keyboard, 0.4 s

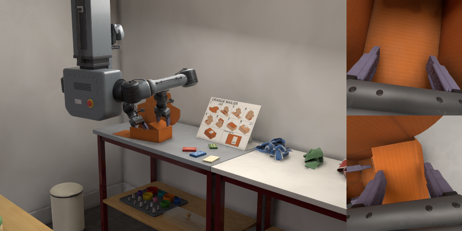R -68 664 2749, 6 88 47, 81 23 -54, 70. L -205 758 2824, 52 78 -34, -56 1 -83, 86. Base. Camera 790, 0 22 98, 100 0 0

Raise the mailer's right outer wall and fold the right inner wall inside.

R> d4 f35 s3 k7 l10 z10
